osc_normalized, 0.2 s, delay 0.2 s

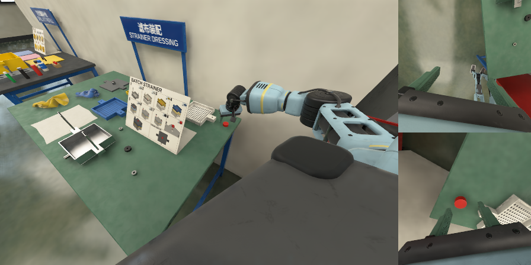R 581 -498 63, 28 -10 -96, 37 93 1, 60. L 422 386 376, 0 0 -100, 0 -100 0, 110. Base. Head -32 46. Camera 147 -42 581, 59 -36 -72, -52 -85 0

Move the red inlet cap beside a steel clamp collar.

[0.006, -0.003, -0.001, 0.000, 0.000, 0.000, -0.09, 0.000, 0.000, 0.000, 0.000, 0.000, 0.000, -1.00, 0.000, 0.000, 0.000, 0.000, 0.000]
